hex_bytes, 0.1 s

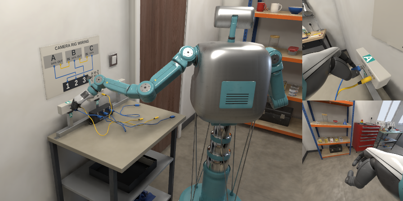R 791 647 1966, -18 82 54, 95 0 32, 10, tips 18 30 107, 17 65 108, 7 44 74. L -423 697 1490, -45 85 28, 53 0 85, 4, tips 17 -35 124, 16 -61 125, 6 -46 62. Base. Camera 860, 1 39 92, 100 -2 0

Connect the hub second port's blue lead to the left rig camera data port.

800800800800800800E698008008008008008008008008008157FF80980C8037F2FFF800800800800800800800800800800800800
